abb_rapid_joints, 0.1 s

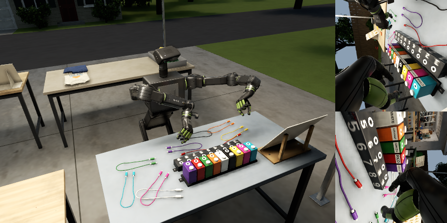R joints 113 7 -117 104 66 -97 75, 484 -84 110, 6 -67 -74, 100 10 0, 22, tips 15 19 124, 16 70 125, 6 43 74, -10 40 66, -21 39 60. L joints 94 66 -75 81 127 -66 -104, 568 318 234, 70 -14 -70, 20 98 0, 13, tips 15 -27 124, 15 -66 125, 6 -44 74, -10 -40 66, -21 -39 60. Torso joints 357. Base. Camera 1495 -566 935, -81 32 -49, 39 92 -4
T_ROB_R: MoveAbsJ [113.4,6.9,-116.6,104.2,66.4,-97.2,74.8], vmax, fine, tool0;
T_ROB_R: g_MoveTo 22.4;
T_ROB_R: Set_thumb [15.1,19.3,124.3];
T_ROB_R: Set_index [15.5,70.0,125.3];
T_ROB_R: Set_middle [6.0,43.3,74.1];
T_ROB_R: Set_ring [-9.8,40.2,66.3];
T_ROB_R: Set_little [-21.5,38.5,59.8];
T_ROB_L: MoveAbsJ [94.1,65.7,-75.4,81.5,126.6,-65.8,-104.0], vmax, fine, tool0;
T_ROB_L: g_MoveTo 12.7;
T_ROB_L: Set_thumb [15.2,-27.3,124.0];
T_ROB_L: Set_index [14.9,-66.4,125.3];
T_ROB_L: Set_middle [6.2,-43.6,74.3];
T_ROB_L: Set_ring [-10.0,-40.3,65.8];
T_ROB_L: Set_little [-21.1,-39.3,59.6];
Set_torso [357.4];
Set_base [0.0,0.0,0.0];

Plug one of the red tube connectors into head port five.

T_ROB_R: MoveAbsJ [111.2,5.2,-117.7,102.5,65.0,-97.1,75.6], vmax, fine, tool0;
T_ROB_R: g_MoveTo 12.3;
T_ROB_R: Set_thumb [15.6,27.3,123.8];
T_ROB_R: Set_index [16.0,62.8,124.4];
T_ROB_R: Set_middle [6.0,43.4,74.2];
T_ROB_R: Set_ring [-9.8,40.2,66.1];
T_ROB_R: Set_little [-21.3,38.5,59.8];
T_ROB_L: g_MoveTo 12.9;
T_ROB_L: Set_thumb [15.3,-27.6,124.1];
T_ROB_L: Set_index [15.6,-65.9,125.3];
T_ROB_L: Set_middle [6.1,-43.8,74.1];
T_ROB_L: Set_ring [-10.1,-39.9,65.0];
T_ROB_L: Set_little [-20.8,-39.3,59.7];
Set_base [0.0,-0.1,0.0];
